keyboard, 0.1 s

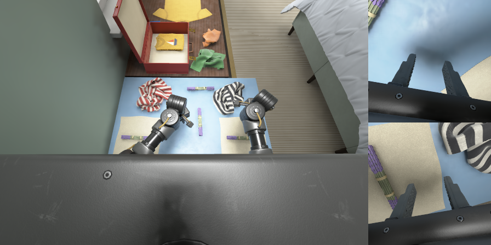R 324 730 359, -1 99 14, 2 -14 99, 50. L -31 763 331, 0 100 0, -86 0 -50, 48. Base. Head 0 66. Camera 1617, 0 91 41, 100 0 0

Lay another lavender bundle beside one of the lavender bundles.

R> a1 r5 w17 i2
